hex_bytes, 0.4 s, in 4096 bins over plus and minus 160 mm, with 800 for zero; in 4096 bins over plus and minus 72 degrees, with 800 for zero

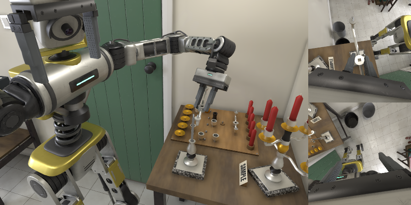R -143 116 349, 0 100 0, -46 0 -89, 110. L 148 383 635, -36 84 -41, -76 0 65, 26. Base. Camera 648, -2 50 87, 100 3 0

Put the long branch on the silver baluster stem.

8008008008008008000008728B1905800800800D02800800800
